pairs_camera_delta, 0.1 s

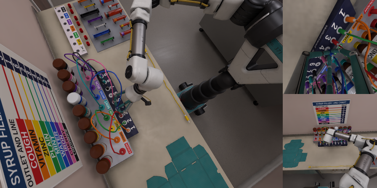R -124 72 711, -55 46 69, -67 24 -70, 7, tips 0 -6 197, 11 4 199, -11 5 199. Base. Camera 784, 7 -26 -96

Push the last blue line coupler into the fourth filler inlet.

position x=-1 y=+1 z=+2 grip=-7 thumb thumb_x=+0 thumb_y=+9 thumb_z=-3 index index_x=-19 index_y=-9 index_z=-8 middle middle_x=+19 middle_y=-9 middle_z=-8 | base forward=+0 left=+0 turn_left=+0.0
